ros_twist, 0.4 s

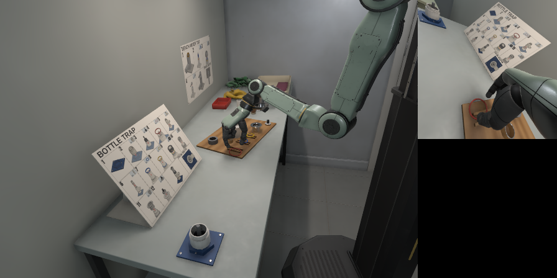R 496 -214 61, 0 0 -100, 95 31 0, 27, tips 19 24 149, 19 88 150, 8 52 90, -13 48 80. Base. Camera 487 779 617, 11 -88 -47, -99 -7 -10

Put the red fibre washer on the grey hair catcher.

twist: {linear: {x: -0.001, y: 0.001, z: -0.035}, angular: {x: 0.00, y: 0.00, z: 0.00}}
gripper: {position: 0.027}
thumb: {thumb_x: 0.000, thumb_y: 0.000, thumb_z: 0.000}
index: {index_x: 0.000, index_y: 0.000, index_z: 0.000}
middle: {middle_x: 0.000, middle_y: 0.000, middle_z: 0.000}
ring: {ring_x: 0.000, ring_y: 0.000, ring_z: 0.000}
cmd_vel: {linear: {x: 0.000, y: 0.000}, angular: {z: 0.000}}
